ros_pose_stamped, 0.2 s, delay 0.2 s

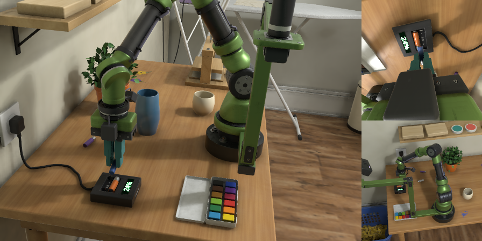R 283 259 74, 0 0 -100, 100 0 0, 13. Camera 36 1024 593, 11 -88 -45, -99 -15 6
pose: {position: {x: 0.2827, y: 0.2591, z: 0.0737}, orientation: {x: 0.707, y: 0.707, z: -0.001, w: 0.002}}
gripper: {position: 0.0126}

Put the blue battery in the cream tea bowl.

pose: {position: {x: 0.2499, y: 0.1686, z: 0.0882}, orientation: {x: 0.728, y: 0.686, z: -0.002, w: 0.000}}
gripper: {position: 0.0100}
